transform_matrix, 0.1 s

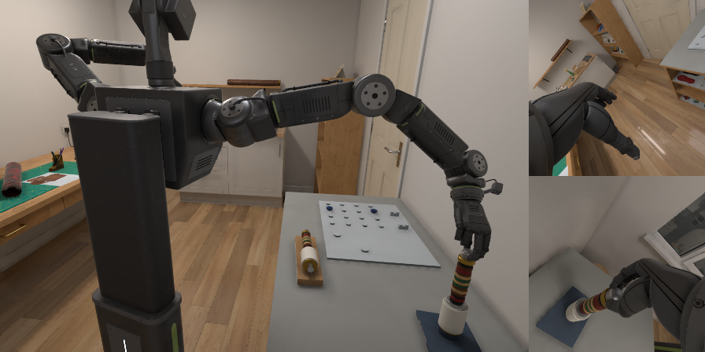R 153 -758 251, 0 0 -100, -98 -18 0, 18, tips 12 24 104, 20 52 105, 5 57 105, -9 36 47, -18 35 43. L 443 264 513, 0 0 -100, -100 0 0, 81, tips 13 10 103, 18 -89 104, 3 -89 105, -11 -90 102, -24 -88 86. Base. Camera -583 -546 626, 88 36 -31, 38 -92 2
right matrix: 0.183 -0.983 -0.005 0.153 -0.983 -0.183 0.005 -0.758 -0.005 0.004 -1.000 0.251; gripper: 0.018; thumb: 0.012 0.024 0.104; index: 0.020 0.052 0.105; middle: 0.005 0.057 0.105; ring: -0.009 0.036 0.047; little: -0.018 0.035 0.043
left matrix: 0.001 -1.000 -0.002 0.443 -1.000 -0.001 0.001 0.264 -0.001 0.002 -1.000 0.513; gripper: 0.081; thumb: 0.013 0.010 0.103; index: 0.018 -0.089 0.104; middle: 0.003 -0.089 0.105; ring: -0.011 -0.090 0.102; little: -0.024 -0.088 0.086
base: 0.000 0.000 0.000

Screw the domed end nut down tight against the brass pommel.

right matrix: 0.176 -0.984 -0.003 0.153 -0.984 -0.176 0.004 -0.758 -0.004 0.003 -1.000 0.251; gripper: 0.004; thumb: 0.014 0.031 0.102; index: 0.019 0.050 0.104; middle: 0.006 0.053 0.103
left matrix: 0.001 -1.000 -0.002 0.443 -1.000 -0.001 0.000 0.264 0.000 0.002 -1.000 0.513
